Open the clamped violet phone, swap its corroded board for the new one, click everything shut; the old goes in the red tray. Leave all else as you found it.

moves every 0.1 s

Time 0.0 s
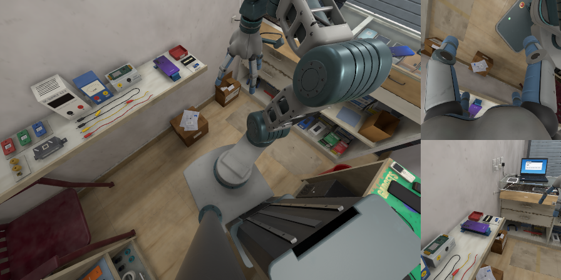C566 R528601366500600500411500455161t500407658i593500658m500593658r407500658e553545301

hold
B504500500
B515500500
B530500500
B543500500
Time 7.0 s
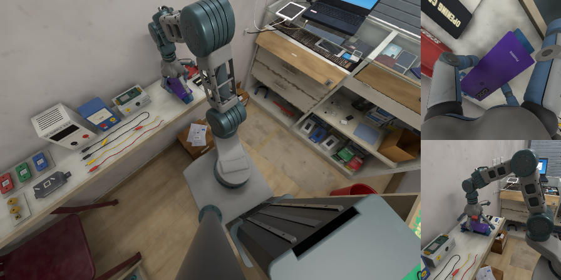C566 R456643392500600500425500434073t500454657i623500639m500546657r377500639e498548341

Rt500538483m500444468
Rt500537483i493500505r507500505
Rt500538483i493500505m500443466r507500505
Ri493500505r507500505
Ri493500505r507500505
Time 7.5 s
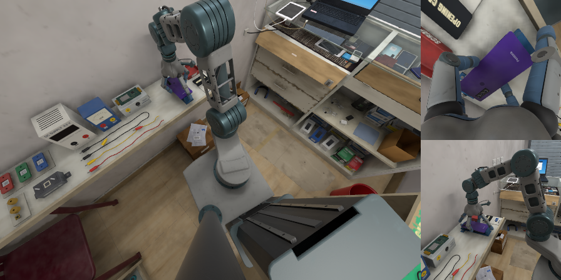C566 R456643392500600500425500434070t500456656i612500648m500546657r388500648e498548342

Ri493500505r507500505
Ri493500504r507500504
hold
R500498499
Ri497500502r503500502
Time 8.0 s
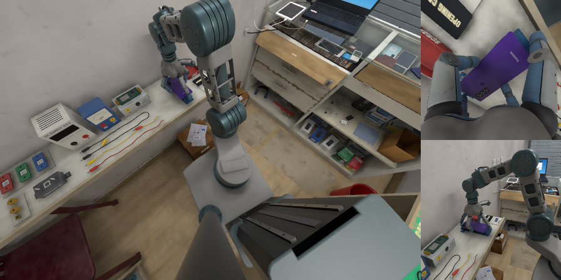C566 R456643392500600500425500434070t500456656i602500654m500545657r398500654e498548341

Ri496500502r504500502
hold
Ri499500500r501500500
R499497499i498500501r502500501
R499495499
R500493499i496500502r504500502
R500492499
R500495500
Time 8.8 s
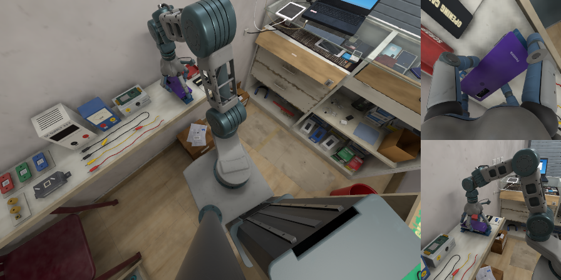C566 R456641392500600500425500434070t500457656i599500655m500546657r402500656e499548341

R500495501
R500492500
R500489500
R500490500
hold
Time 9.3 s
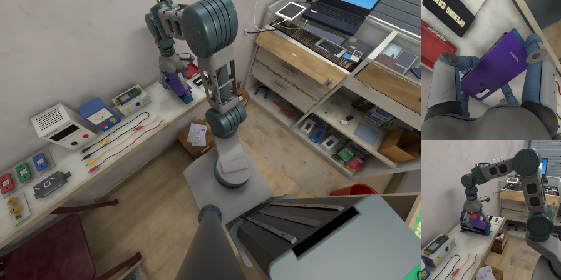C566 R456637392500600500425500434070t500457656i598500656m500546657r403500656e499547340

hold
R500500500
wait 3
R501501501
hold
hold
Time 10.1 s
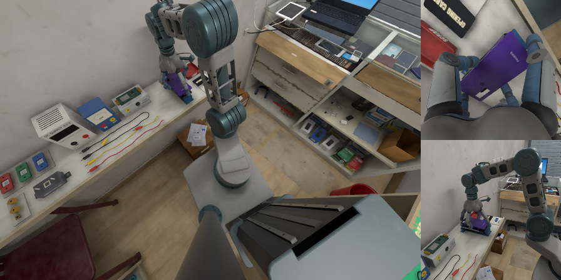C566 R456636392500600500425500434070t500457656i598500656m500546657r403500656e499547340

hold
R494499493t500535485i499500500m500445469
R487499485500502500500t500530489i498500501m500452476r501500500
R478500476500503500500t500524492m500459482r502500500
R472500470500504500500t500520495m500465487r501500500
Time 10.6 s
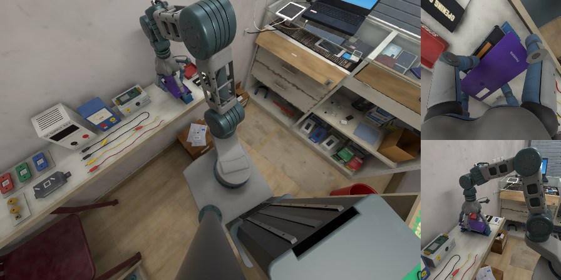C566 R451636386500600500424500435071t500456656i596500656m500546657r404500656e497547337

R469500466500505500500t500517496m500469489
R469502465500505500500t500516496i501500499m500472490r499500500
R477510473499504500500t500515497m500474492
R486519484t500514497m500475493
R494523494m500476493
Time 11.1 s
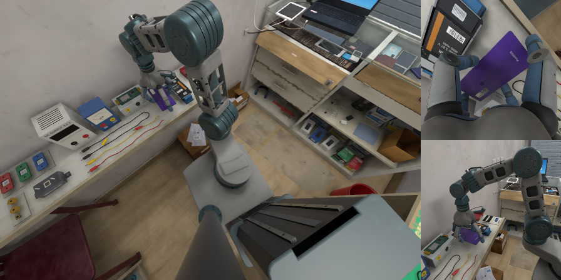C566 R438640371500600500419500441072t500455657i597500656m500545657r403500656e491546332

R498523498500500500500t500514497m500477493
R499518499t500513497m500478494
R500513500t500510498m500483496
Rt500503499m500494499
Rt500499500m500501500
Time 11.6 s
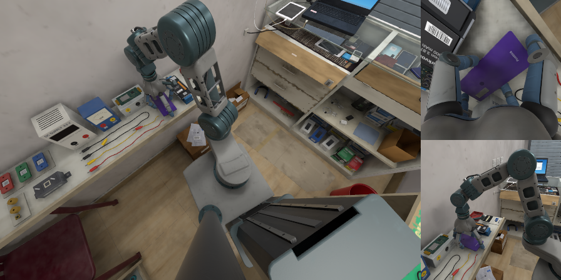C566 R437649371500600500419500441072t500455657i597500656m500546657r403500656e487548334

Rt500497500m500503500
R500500500t500497500m500504500
hold
Ri505500498r495500498
Rt500499500i514500493r485500492
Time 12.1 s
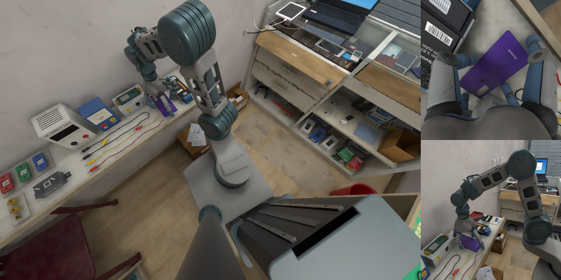C566 R437649371500600500419500441080t500451657i597500656m500550657r403500656e487548334

Ri515500491r485500491
Ri517500488r486500491
Ri514500490r488500491
Rt500499500i512500491r488500491
Ri507500495
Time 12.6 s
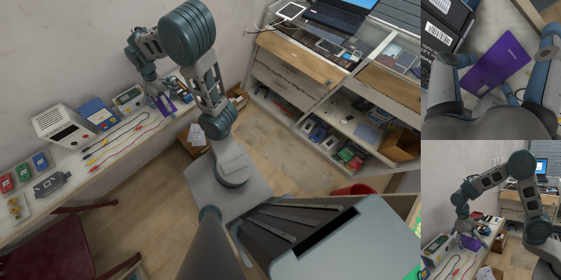C566 R437649371500600500419500441081t500450657i620500642m500550657r382500643e487548334

R500499500i504500497r494500495
R500492500
R500483500
R501472500
R503466501
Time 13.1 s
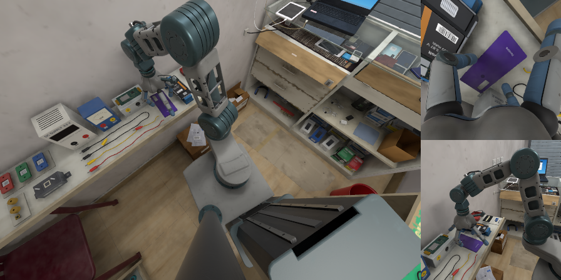C566 R437642371500600500419500441082t500450657i624500639m500550657r376500638e490547332

R516469505500499500500
R530477509500497500500t500505500m500494500
R542486513500496500500t500511500m500488500
R545493514500495500500t500512500m500488500
R544497513500495499500t500511500m500488500
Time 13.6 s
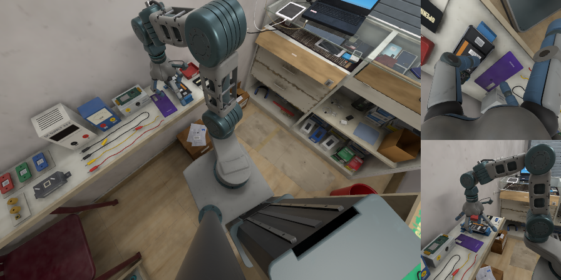C566 R453631376499600500422500437064t500459657i624500639m500541657r376500638e504544329

R540498512500496499500t500508500
R529502509t500503499m500494498r501500500
R517507505500499500500t500503500m500496500r500500499
R507506502500499500500t500502500m500496499r500500499
Rt500506498i498500502m500490497r503500503
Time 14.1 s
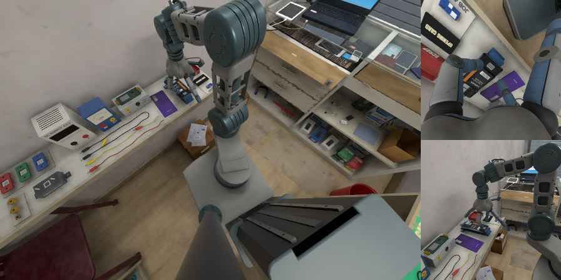C566 R466633380500600500425500433048t500466657i624500639m500533657r377500638e511544328

Rt500500501i500500499m500499500r499500500
Rt500504499i499500501m500494498r500500501
Rt500500501i501500499m500503502r498500498
Rt500503499m500497499r501500501
Rt500498501i501500499m500504502r499500499
Rt500503499i499500500m500496499r501500501
R500501500t500507497i496500503m500489496r504500503
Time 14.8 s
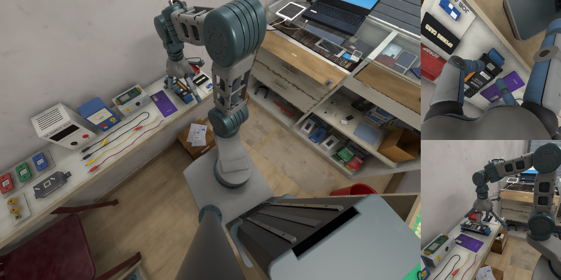C566 R466633380500600500425500433040t500470657i623500639m500528656r376500639e511544328

R500506501t500499501i501500499m500503501r499500499
R500512501m500506502
R500514500
R500513500r499500499
R500510500
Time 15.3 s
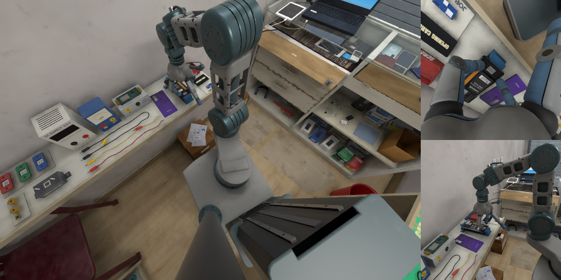C566 R466638380500600500425500433042t500469658i624500638m500530657r376500638e510544330

R500508500
hold
hold
R500501500t500501500
Rt500512495i497500503m500482493r503500502
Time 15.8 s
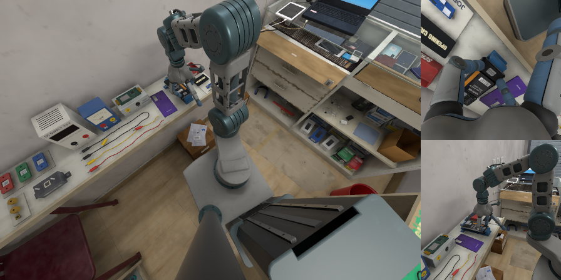C566 R466640380500600500425500433042t500469657i624500638m500530657r376500638e509544331

Rt500524488i493500506m500465481r507500506
Rt500531482m500456469
Ri493500506r507500505
Ri493500505r507500505
Ri493500505r507500505
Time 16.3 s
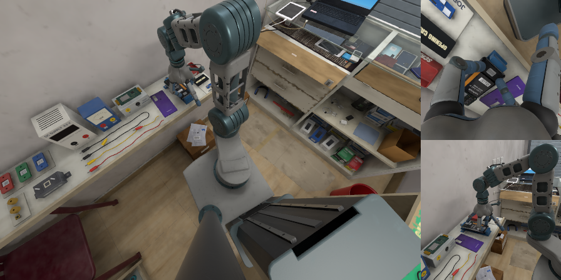C566 R466640380500600500425500433038t500472656i615500646m500528657r386500646e509544331

Ri493500505r507500505
Ri493500505r507500505
Ri493500505r507500504
Ri493500504r507500504
Ri497500502r508500504
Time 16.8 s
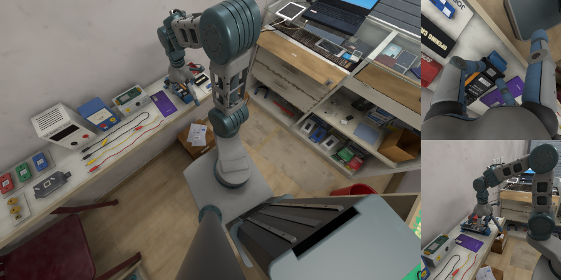C566 R466640380500600500425500433038t500472656i605500653m500528657r396500652e509544331

R500499500
R500497500i498500501r506500503
R500495500i499500500
R500492500
R500491500i499500500
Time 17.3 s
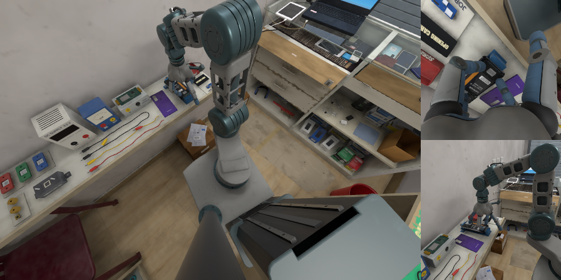C566 R466638380500600500425500433038t500472656i603500653m500528657r402500656e510544330

R500494500i496500502
R500492500
R500490500i496500502
R500493500
hold
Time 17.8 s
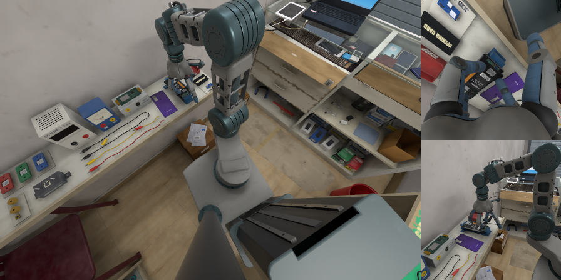C566 R466634380500600500425500433038t500472656i599500655m500528657r403500656e511544329

hold
hold
R495500506t500526486i498500501m500461476
R489500513t500521490m500467482
R482500519t500518491m500471485
R479501522t500516493m500474487
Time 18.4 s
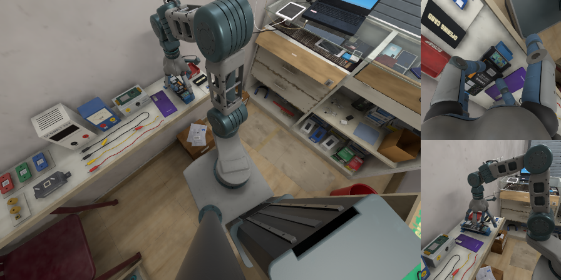C566 R462634385500600500425500433038t500472656i597500656m500528657r403500656e506545333

R483505519t500514494m500477489
R489509513500500500500t500513495m500478490
R495509506t500512495m500480491
R498509501i500500499
Rt500508497i507500496m500486494r493500497
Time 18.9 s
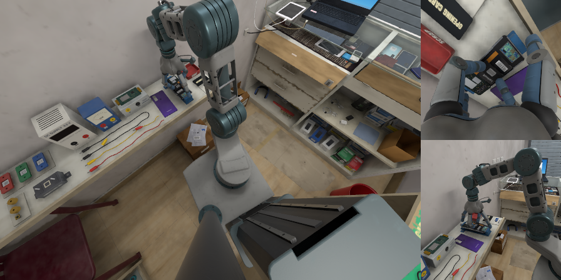C566 R457639391500600499425500433038t500472656i597500656m500528657r403500656e500547339

Rt500501499i517500490m500496498r485500492
Rt500496501i520500488m500503501r478500486
Rt500495501m500504501r482500487
Ri512500491m500505501r487500490
Ri509500492r492500493
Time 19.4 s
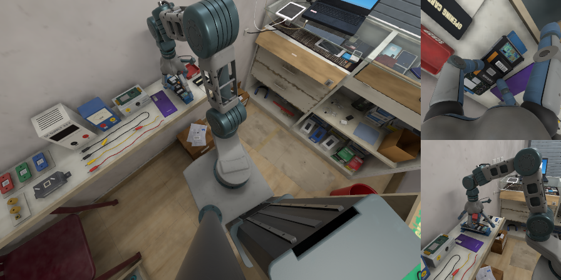C566 R457638391500600500425500433046t500467657i619500643m500532657r379500641e500547339

Ri507500494
Rr498500498
hold
hold
R500493500
R502487498
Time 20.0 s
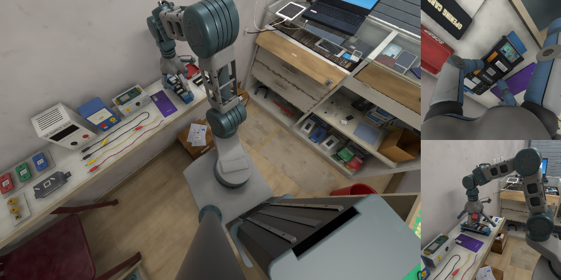C566 R457637391500600500425500433047t500467657i624500638m500533657r376500638e500547339

R508484490
R514486482t500505500m500494500
R518490476t500512500m500488500
R518495476m500488500
R513501482t500512500m500488500
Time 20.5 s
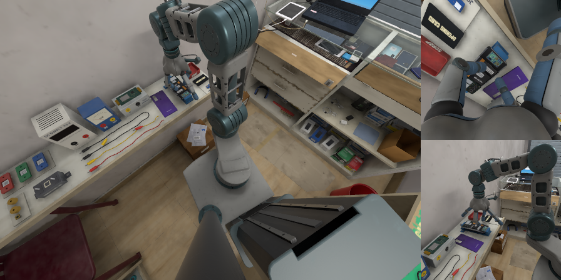C566 R464631382500600500425500433029t500477657i624500638m500524658r376500638e509544330

R508505489t500502499i499500501m500496498r501500501
R503505495t500506497i495500504m500490495r504500504
Rt500502499i499500500m500497499r499500500
Rt500506498i497500502m500492497r502500502
Rt500508497i496500504m500488495r504500504
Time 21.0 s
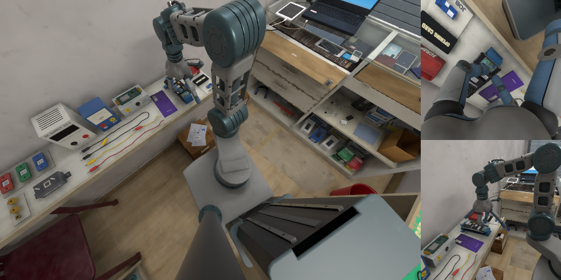C566 R466633378500600500425500433012t500484656i622500640m500515655r377500639e511544328

Rt500509496i495500504m500486493r507500506
Rt500496502i503500498m500505503r498500498
Rt500498502i501500499m500503502r497500497
Rt500494503i505500496m500509505r495500495
R500501500t500501500i499500500m500499500r500500499
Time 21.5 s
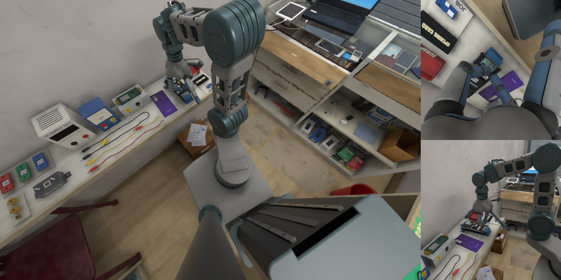C566 R466633379500600500425500433006t500486656i621500641m500511654r378500640e511544328

R500506500t500505497i494500505m500492496r506500505
R500512500t500506497
R501514500t500495502i504500497m500506503r497500498
R500512500t500496502i505500496m500505503r495500496
R500510500t500498501i502500499m500503502r499500499
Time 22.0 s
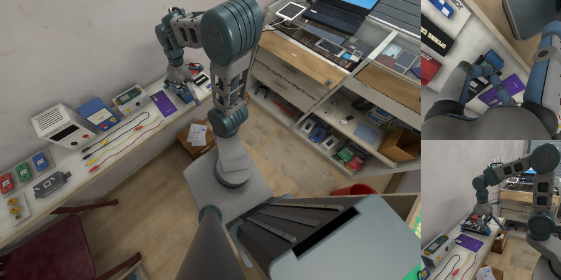C566 R466638379500600500425500433007t500485656i621500641m500511655r379500641e509544329

R500508500t500504498i496500503m500495497r505500504
Rt500505498i493500506m500494497r507500505
R500501500t500503499i493500505r507500505
Ri493500505r507500505
Rt500498504i508500493m500504505r491500493
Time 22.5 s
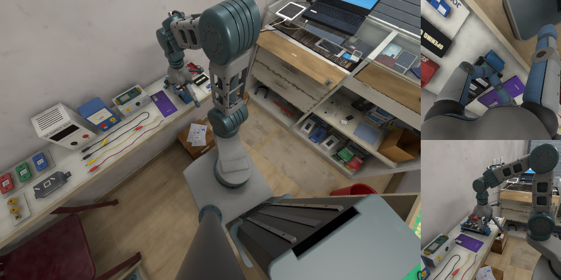C566 R466640379500600500425500433000t500489654i614500647m500507653r386500646e509544330

Rt500499503
Rt500500502m500503504
Rt500504500m500499502
Rt500505500m500498501
Ri501500499m500497501
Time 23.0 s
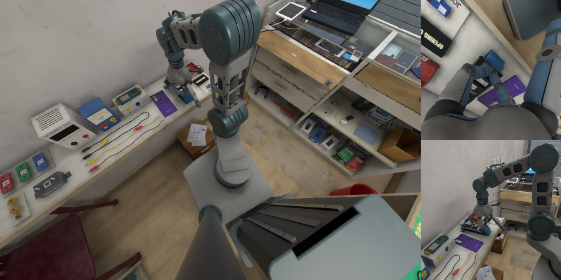C566 R466640379500600500425500433000t500490658i623500639m500508657r376500638e509544330

Rt500502499m500498499
Rt500504496i496500504m500494496r503500502
Rt500506495i493500506m500492494r507500506
hold
Ri493500505r507500505
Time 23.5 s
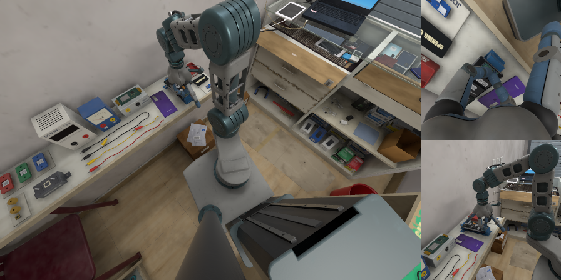C566 R466640379500600500425500433000t500490657i619500643m500505655r381500643e509544330

R500498500t500505498i497500503m500495497r503500503
R500494500t500500499i502500499m500501499r498500499
R500493500t500496501i507500494m500508502r493500494
R500496500t500494501i508500493m500510502r492500493
Rm500508502
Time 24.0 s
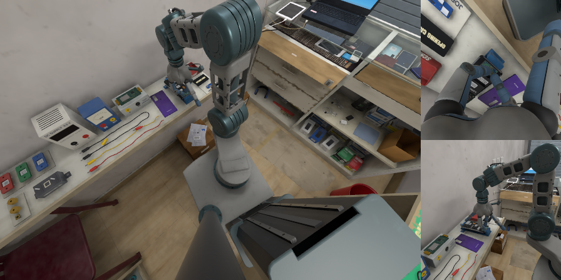C566 R466638379500600500425500433008t500486657i622500640m500513657r378500640e510544329

Rr497500497
hold
hold
R500504500
R500508500t500505500m500495500
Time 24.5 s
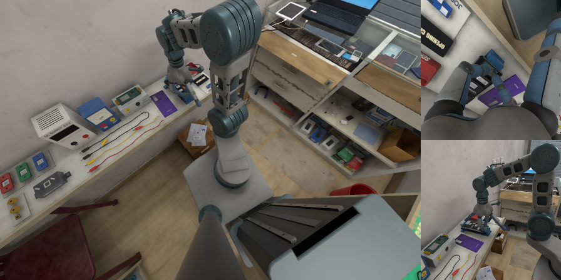C566 R466640379500600500425500433012t500485657i624500638m500515657r376500638e509544330

R499507500
Rt500505500m500495500
R500501500t500505500m500495500
Rt500503500m500497500
Rt500503498m500495497r501500501
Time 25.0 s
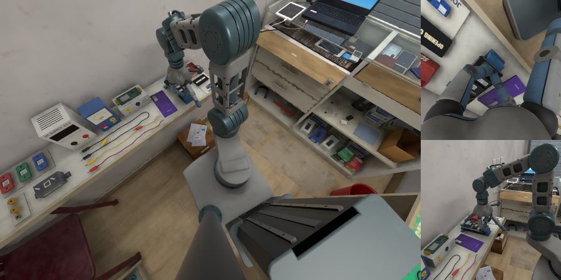C566 R465640379500600500425500433002t500490658i624500638m500511658r376500638e509544330

Rt500505496i497500503m500491494r505500505
Rt500507495i493500506m500489493r507500506
Ri493500506
Ri493500506r507500505
Ri493500505r507500505
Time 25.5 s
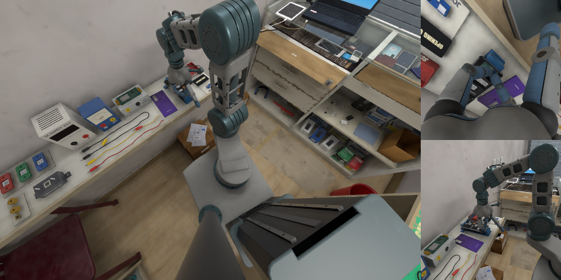C566 R465640379500600500425500433003t500489657i617500644m500511657r383500644e509544330

Ri493500505r507500505
Ri493500505r507500505
R501500500i493500505r507500505
R500494500i493500505r507500504
R500488501i496500502r507500504
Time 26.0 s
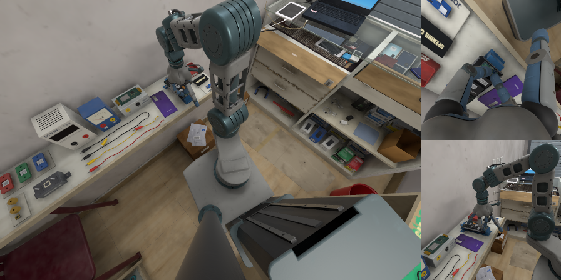C566 R466640379500600500425500433003t500489657i607500651m500511657r393500651e509544330

R500486504501498500500i501500500r506500503
R501489507500496500500i504500498r506500503
R501494514500492500500
R502499521500487500500r504500502
R502500526500484500500
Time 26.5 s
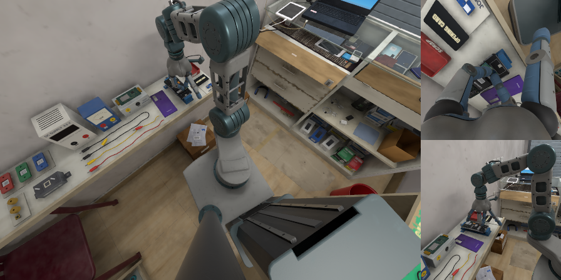C566 R466635386500600500437500423003t500490657i609500650m500511658r401500655e509544332

R503500528500483500500
R503500529500483500500
R502500529501482500500
R502500529501482500500
R503500529501483500500
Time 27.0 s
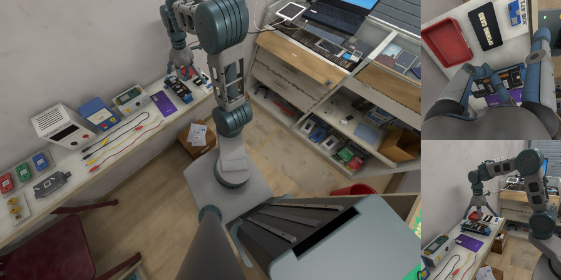C566 R467635400500600500462500407003t500490657i609500650m500511658r402500656e506548343

R503500530500483500500
R503500529500483500500
R502500529501482500500
R502500529501482500500
R502500529501483500500
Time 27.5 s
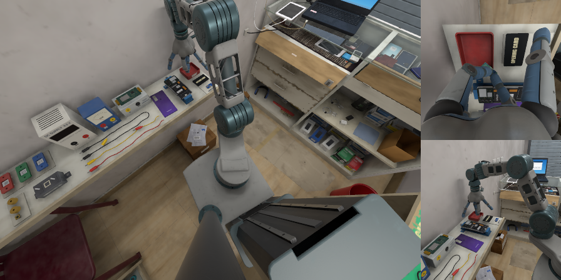C566 R469635417501600500497500400003t500490657i609500650m500511658r402500656e503554355

R502501528500483500500
R502500524500484500500
R501501519501486501500
R501505512501492501500
R501508507
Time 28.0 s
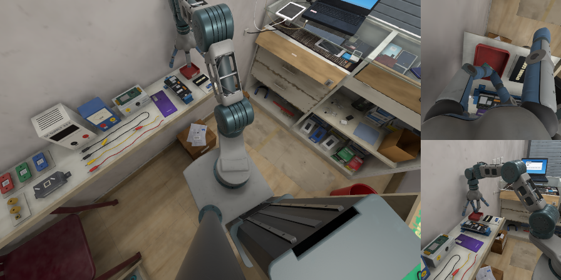C566 R470637427500600500520500402003t500490657i609500650m500511658r402500656e501560363

R500506504
hold
hold
R500508500
R500516500500499500500
